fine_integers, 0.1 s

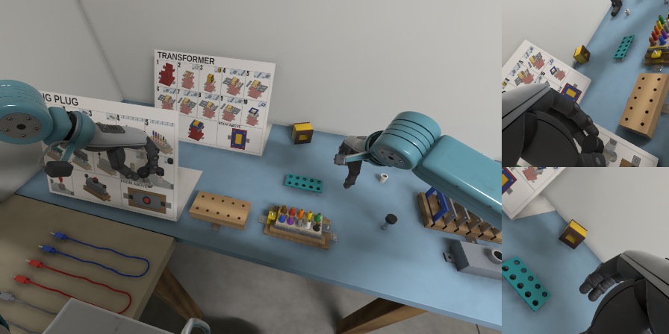R 539 -108 147, 0 0 -100, 99 15 0, 59, tips 15 10 125, 21 83 126, 4 84 125. L 378 335 198, 0 0 -100, -87 50 0, 18, tips 15 -29 124, 24 -62 125, 6 -62 125. Base. Head 15 48. Camera 121 20 577, 65 17 -74, 26 -97 0
53938,-10803,14740,-20461,-23813,-18,5886,1513,980,12465,2107,8332,12567,417,8399,12536,37764,33456,19828,15774,-27158,-9,1781,1473,-2918,12390,2360,-6230,12548,583,-6167,12507,0,0,0,2630,8377

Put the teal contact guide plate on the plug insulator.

56576,-6365,13940,-21179,-23178,-19,5904,1467,934,12464,2103,8353,12567,413,8378,12533,37758,33454,19838,15767,-27156,11,315,1633,-3928,12131,2266,-5709,12415,608,-5688,12309,0,-26,-1,2626,8375
